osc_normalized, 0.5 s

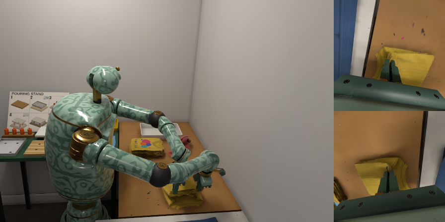R 587 -87 81, -6 30 -95, 21 -93 -31, 4. L 466 -109 79, -5 7 -100, -19 98 7, 4. Base. Camera 316 -1179 878, 7 94 -34, 100 -5 7

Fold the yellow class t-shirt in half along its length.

[0.011, -0.067, -0.125, 0.021, 0.003, 0.001, 1.00, 0.020, -0.071, -0.124, -0.041, -0.013, 0.000, 1.00, 0.000, 0.000, 0.000]
